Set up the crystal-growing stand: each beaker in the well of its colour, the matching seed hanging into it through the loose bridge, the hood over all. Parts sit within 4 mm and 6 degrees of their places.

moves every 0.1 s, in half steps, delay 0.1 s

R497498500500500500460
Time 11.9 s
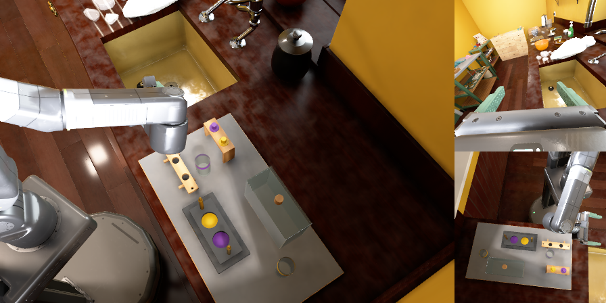C564 R437688392447537576585517551110e395608332

R512500484498504499460
R535500461500510497460
R556502439498518496500
R568508426496524495478
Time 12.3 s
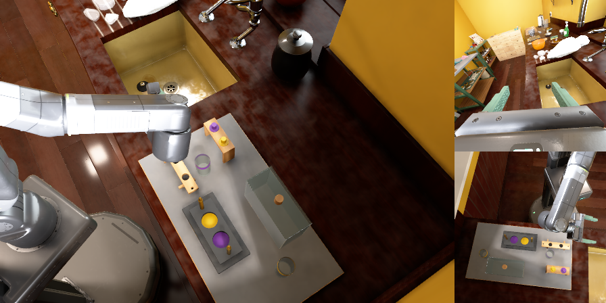C564 R441688388450538578586516548089e396608331

R575514421495530494500
R576516419495532494500
R576516419494534495500
R576518419494536495500
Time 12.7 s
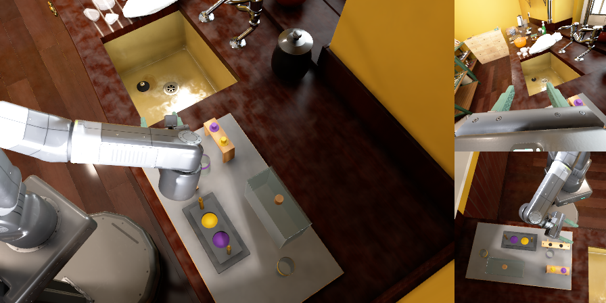C564 R459691369471542586596514525067e400609324

R576520419492536494500
R575520421492538494500
R573520423491538496500
R572522424491538496500
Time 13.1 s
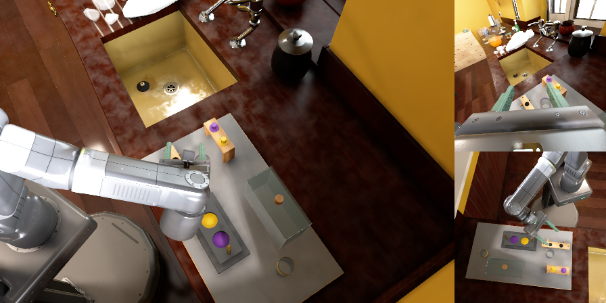C564 R476696352497548588599511498067e403611317

R572522424491538496500
R572520424490538497500
R571522423491538498500
R571522423491538498500
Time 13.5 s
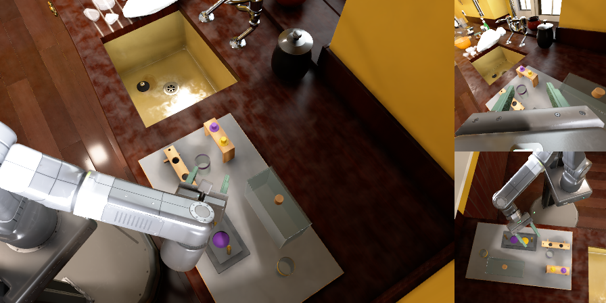C564 R490700337519553583596508473067e406613311

R572524421491538498500
R572524421490538500500
R573526417490538500500
R573528417490538500500
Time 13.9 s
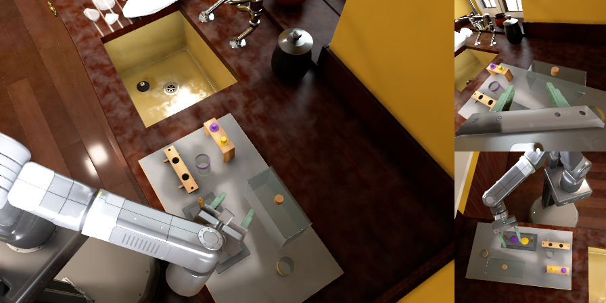C564 R508706318543558569583505445067e411616306

R574530415490536503500
R573530417490534503500
R571534416492532501500
R569540419493530502500
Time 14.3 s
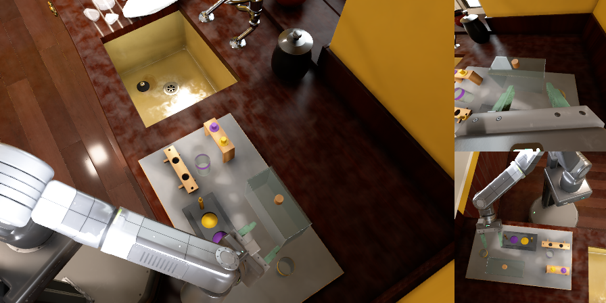C564 R524712299557563552566502425067e418621302

R556548432493526502500
R539550455494520501500
R521538478497512500500
R508516493
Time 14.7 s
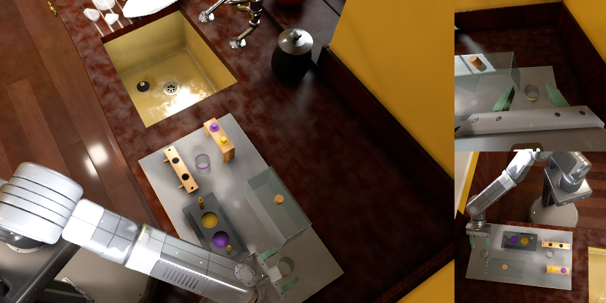C564 R535723286564566540553500415067e427629297

hold
hold
hold
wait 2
R498498503
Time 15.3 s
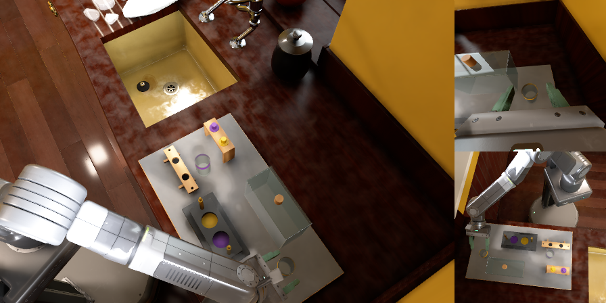C564 R536724286564566539552500415067e428630297

hold
R496498502
hold
hold
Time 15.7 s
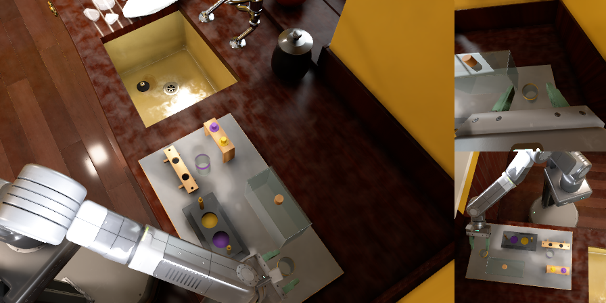C564 R535724286564566539552500415067e428630297

R504520505
R509544512
R512558514
R510556513
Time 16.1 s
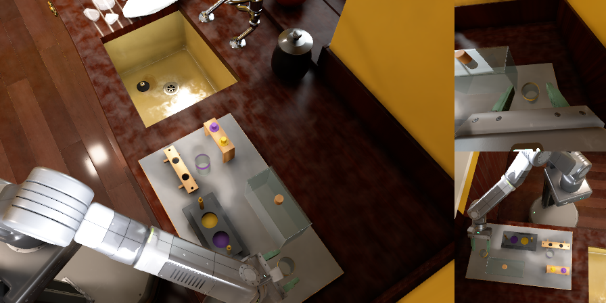C564 R536728287564566539552500415067e431633297

R508546509
R505534506500502500471
R502520504
R499510502
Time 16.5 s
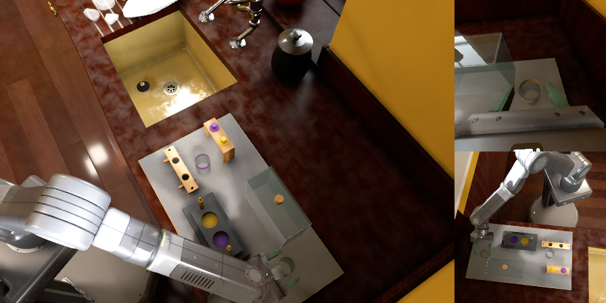C564 R539739289565566539551500414067e436638296

hold
hold
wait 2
R497476500500498500490
R496452502
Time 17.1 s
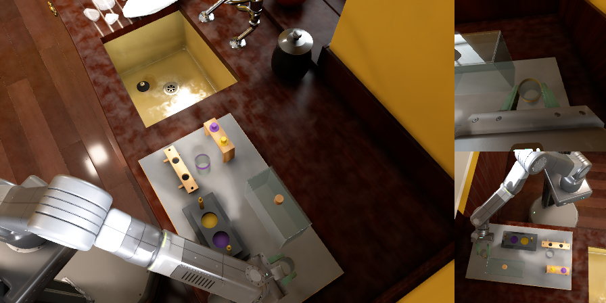C564 R539740289565566539551500414045e436639296

R487446508498498499500
R473460520498494499500
R451476535500484500500
R428486549500474500500
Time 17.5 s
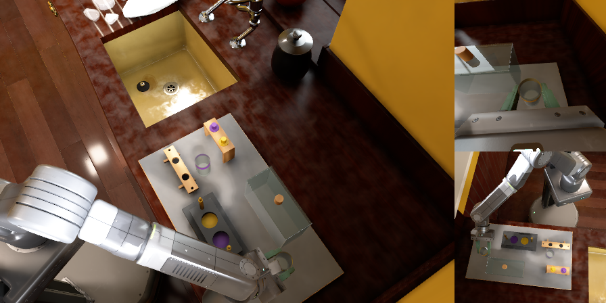C564 R535730292563566541555499416044e431633298

R418492556500468500500
R418494556502466501500
R419496554502464501500
R420498553502464501500
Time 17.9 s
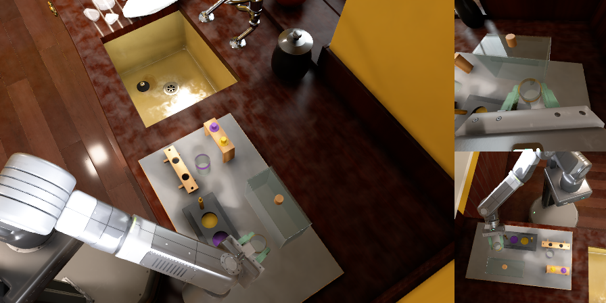C564 R520729301554566553570500429044e425627300

R419498554500464500500
R419498554500464500500
R415498556500464500500
R415502553502466501500
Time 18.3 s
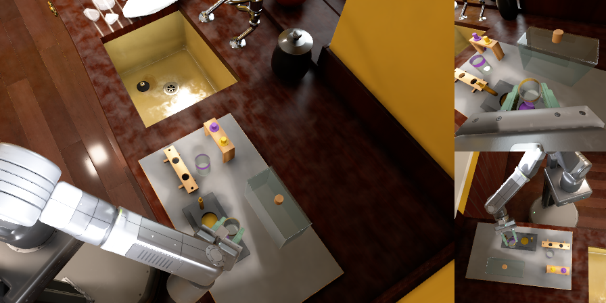C564 R503729313539566565586500449044e420623302

R428506546502474501500
R448510533500484500500
R471506518500492500500
hold
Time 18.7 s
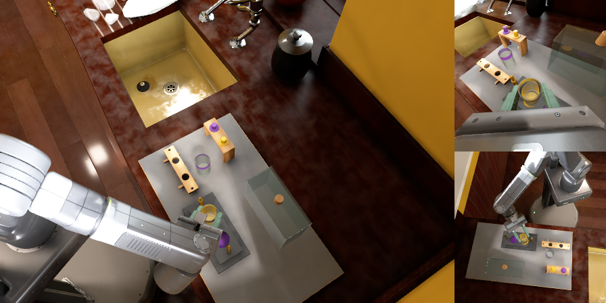C564 R488731323525566571594500467044e417620305

hold
hold
R497500500
R499504502
R499508502
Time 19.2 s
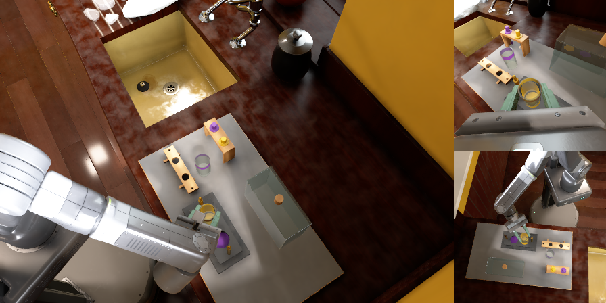C564 R487731323525565572594500467044e417620305

R502510501
R500510500
R499510502
R497510500
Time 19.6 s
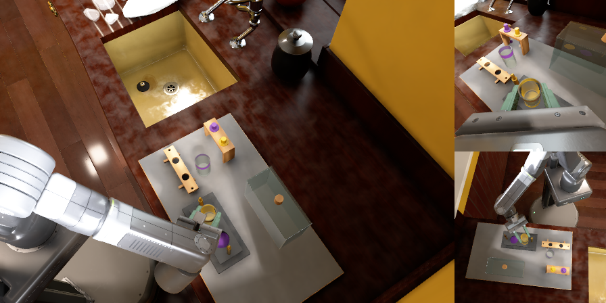C564 R488733323525565572594500467044e419621305

R497510500
R497510500
R497508500
R499506502
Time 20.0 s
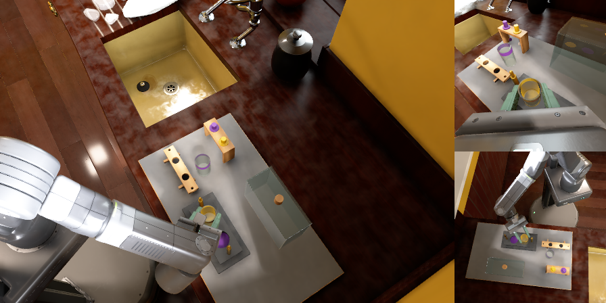C564 R488735323525565572594500467044e420622304

R499502502500500500510
R499500502500498500509
hold
hold
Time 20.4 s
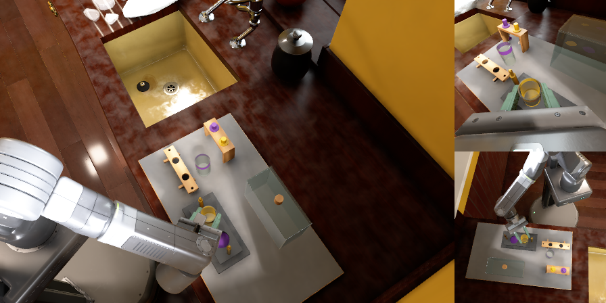C564 R488736323524565572595500468044e421623304

hold
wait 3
R497476500
R497452500498502499514
R499440502499514494500
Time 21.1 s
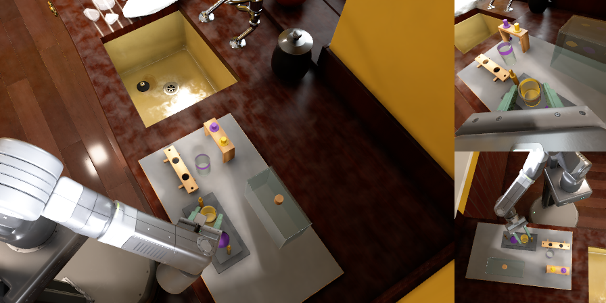C564 R488735323524565572595501468053e420622304

R502444504499524492500
R504448508499530492500
R504454515499534492500
R500464523500536493500
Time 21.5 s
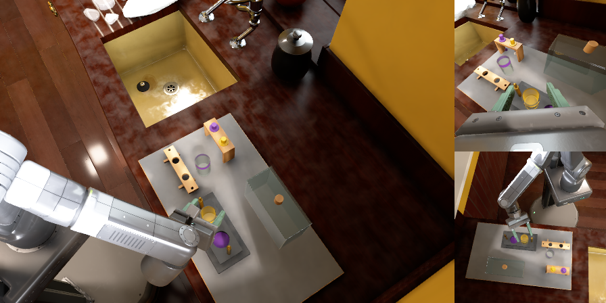C564 R488723324537565566589496454067e408614308

R496472529502536494500
R495480534504536495500
R494488538504536498500
R493496540504536501500
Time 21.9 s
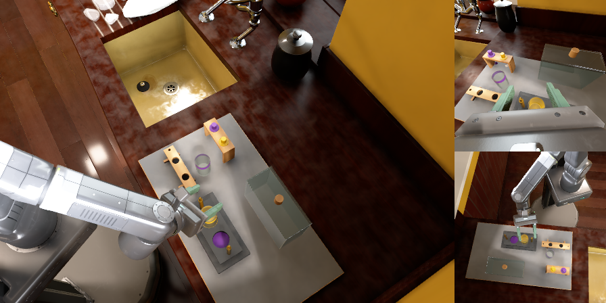C564 R488717328555562556575493435067e396608314

R491502538504536501500
R492506537504536501500
R492508537503534502500
R489510537505534504500
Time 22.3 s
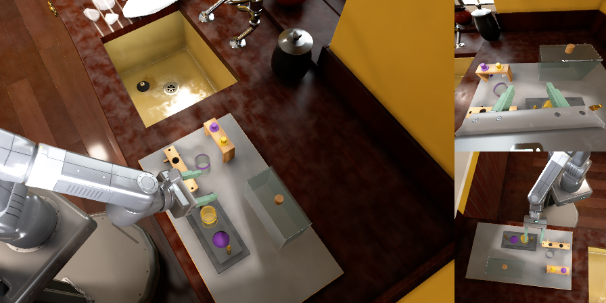C564 R487717337569561539552496415067e390606320

R488512539505536504500
R488514539504536505500
R488518539502536504500
R488518539502536504500
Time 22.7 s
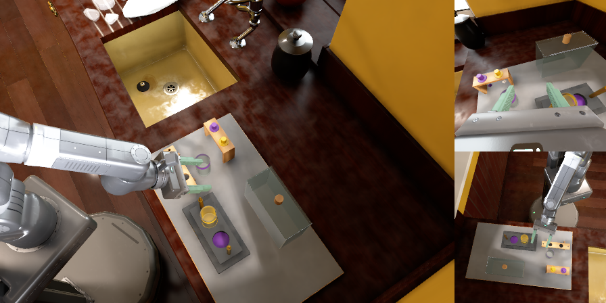C564 R485719344575562524531499405067e388605326

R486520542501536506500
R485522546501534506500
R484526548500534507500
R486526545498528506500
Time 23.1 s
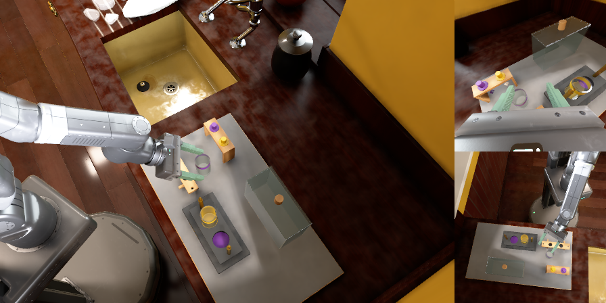C564 R482724354576565502501501400067e391607333

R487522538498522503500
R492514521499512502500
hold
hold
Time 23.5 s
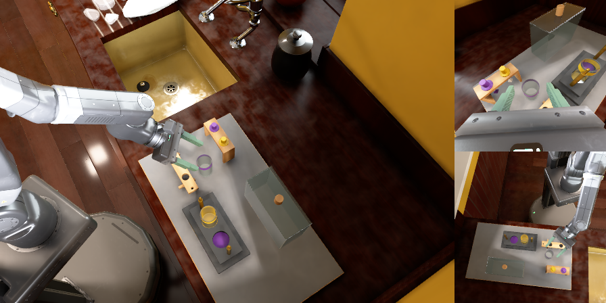C564 R480729362573567488485500401067e395609341

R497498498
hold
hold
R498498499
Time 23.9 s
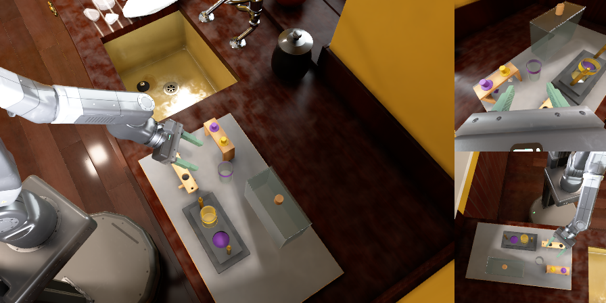C564 R480729362573567489485500401067e395609341

hold
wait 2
R523494490500496500494
R547490481500490500500
R569492472501482498500
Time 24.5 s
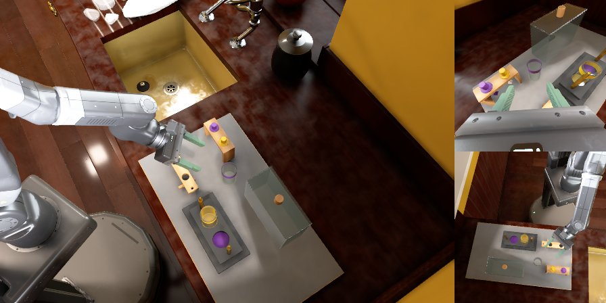C564 R483728361573567490487500401067e395609340

R577498471500478497500
R566502475500482497500
R548504483501488498500
R523502492
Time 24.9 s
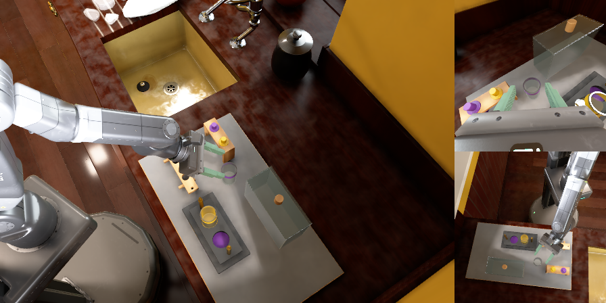C564 R498729355575567500500500400061e403612335

R505500496
R497498500498500499500
hold
hold
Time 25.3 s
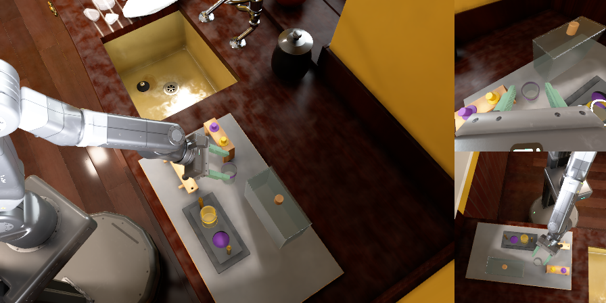C564 R500729355575566501502500400061e405613334

R504522501
R512544501
R514550501
R510538500500500500477
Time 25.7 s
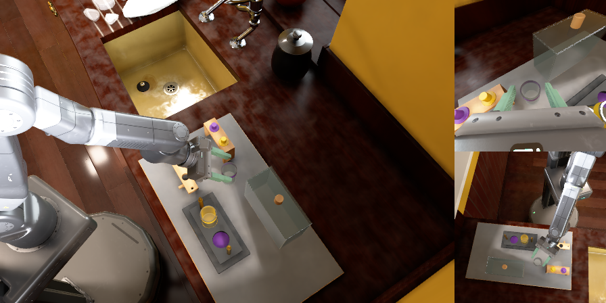C564 R501734355575566501502500400061e410615336

R503522500
R497510500
hold
hold
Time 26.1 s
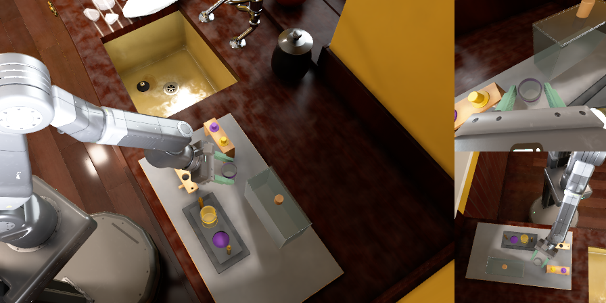C564 R503740355575566501502500400047e415619339

hold
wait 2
R498486499500500500490
R498474499
R498462499
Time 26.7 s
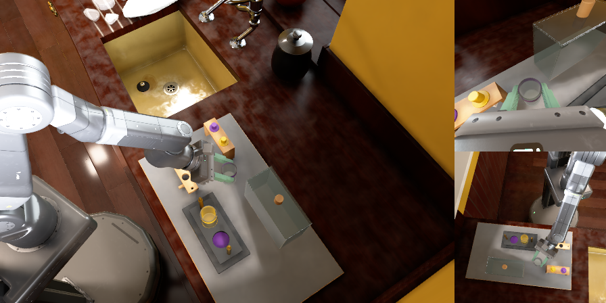C564 R503740355575567501502500400045e414618339

R497458498
R496458489500502500500
R492460477500506500500
R491454453501514498500
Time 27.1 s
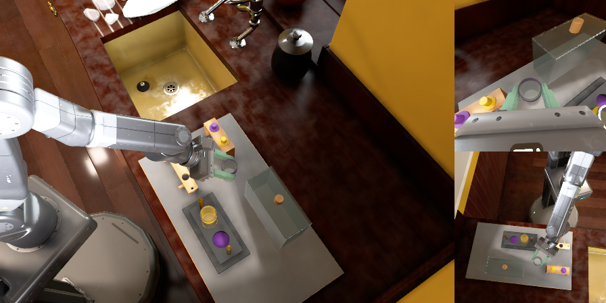C564 R503731354574567500501499400044e409614334

R489444429501520498500
R488438416500526500500
R486436412500532500500
R486440409500534500500
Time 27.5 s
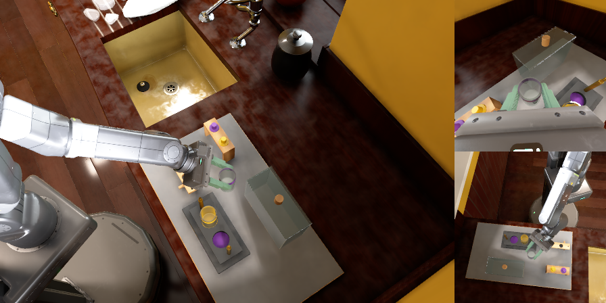C564 R502722343574566493490500401044e400609328

R485446406500534500500
R485466404498534499500
R485490406498534499500
R488522423498530499500
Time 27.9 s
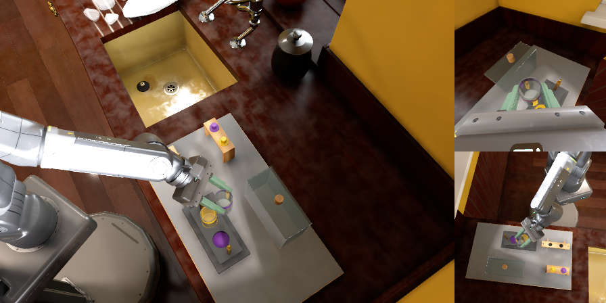C564 R499710320569567473463500407044e391606323

R491550446500528500500
R492568467499524502500
R493574482499520502500
R494568491498516499500
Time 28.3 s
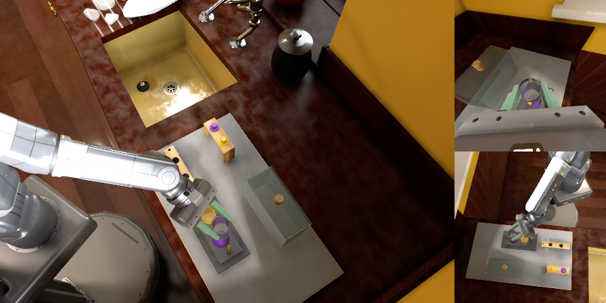C564 R497719307562567459445500417044e399609322

R495554496498512499500
R497530500500506500500
hold
hold
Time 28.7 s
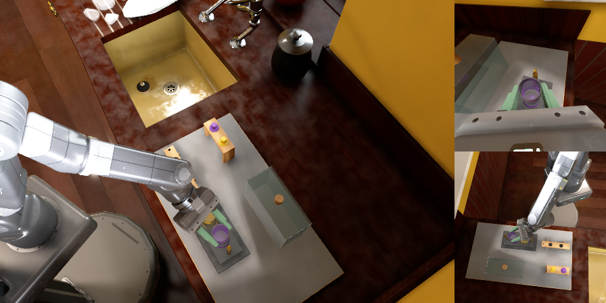C564 R497731306558566453437500422044e409614325

R497498500
R497500500
R497504500
R499508502
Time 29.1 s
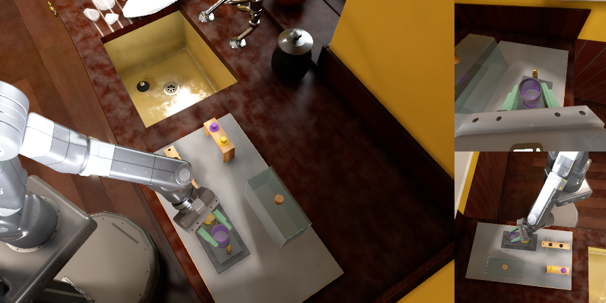C564 R497731306558567453437500422044e409614324

R498510503
R498510503500502500500
R497508500
R497508500
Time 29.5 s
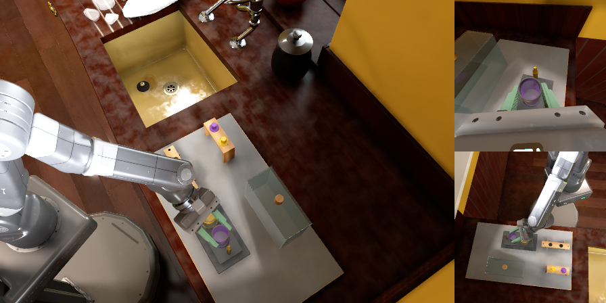C564 R496733306558567453437500422044e411615325

R497510500
R497512500
R497510500
R497504500
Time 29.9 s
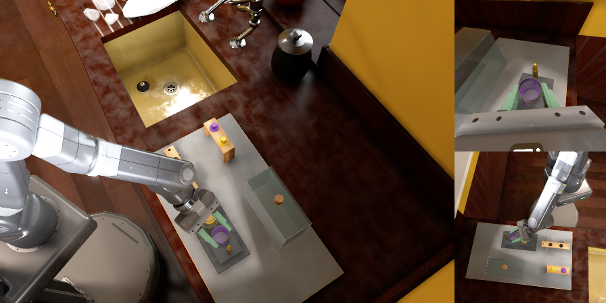C564 R497736306558567453437500423044e413616325

R497502500500500500510
R497500500500500500509
hold
hold
